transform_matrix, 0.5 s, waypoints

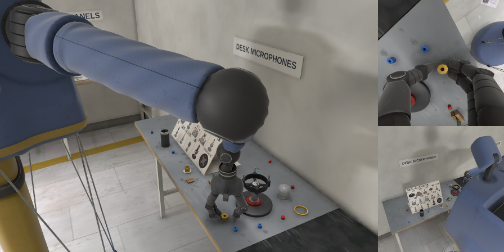R 496 -502 26, 0 0 -100, -67 74 0, 34, tips 0 -29 176, 15 28 178, -15 27 178. Base. Camera -54 -1106 797, 49 74 -45, 82 -57 -3
matrix: -0.740 -0.672 -0.005 0.496 -0.672 0.740 -0.003 -0.502 0.005 0.001 -1.000 0.026; gripper: 0.034; thumb: 0.000 -0.029 0.176; index: 0.015 0.028 0.178; middle: -0.015 0.027 0.178
base: 0.000 0.000 0.000

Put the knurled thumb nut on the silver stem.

matrix: -0.740 -0.672 -0.004 0.496 -0.672 0.740 -0.002 -0.501 0.005 0.001 -1.000 0.026; gripper: 0.019; thumb: 0.000 -0.021 0.176; index: 0.015 0.021 0.178; middle: -0.015 0.019 0.178
